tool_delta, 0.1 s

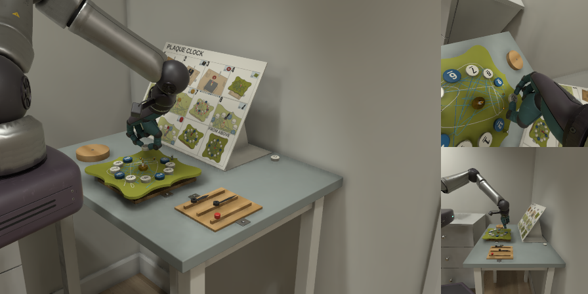R -179 448 1114, 12 98 18, -83 0 55, 9, tips 18 30 107, 18 63 109, 7 45 63, -10 41 57, -22 41 51. Base. Camera 507, 1 37 93, 100 -2 0

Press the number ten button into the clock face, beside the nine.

R514508497500501498491t500513493i502486492m500500500r500501499l501499500 B500500500
